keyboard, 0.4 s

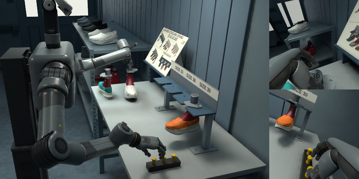R 103 746 1039, 26 92 28, 96 -27 0, 34, tips 17 22 124, 26 72 125, 6 72 124, -15 72 121. L -25 586 1945, 36 91 22, 35 9 -93, 61, tips 17 -8 124, 27 -85 125, 6 -85 125, -16 -85 121. Base. Camera 834, 1 38 92, 100 -2 0

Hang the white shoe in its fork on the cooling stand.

L> f28 s1 x13 thumb 0 -4 0 index 0 4 0 middle 0 2 0 ring 0 3 0
